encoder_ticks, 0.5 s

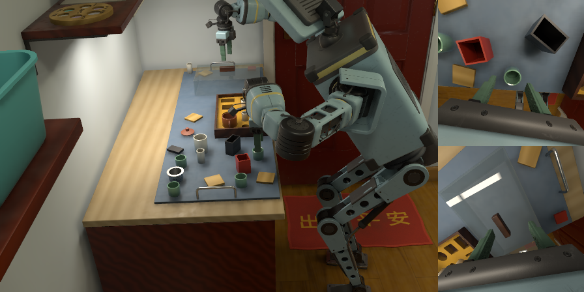R joints 140 50 -94 77 -82 101 38, 585 -377 155, 0 -1 -100, -18 -98 1, 72. L joints 132 66 -90 135 99 -93 70, 373 263 74, 0 -1 -100, 0 -100 1, 62. Torso joints 319. Base. Camera 204 1681 931, 18 -84 -52, -98 -17 -7
3641,2617,975,2927,1121,3202,2478,72,3553,2794,1026,3586,3178,989,2841,62,319,0,0,2048

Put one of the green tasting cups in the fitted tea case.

3641,2616,975,2925,1120,3202,2478,72,3536,2785,1017,3580,3156,1001,2841,62,319,0,0,2048
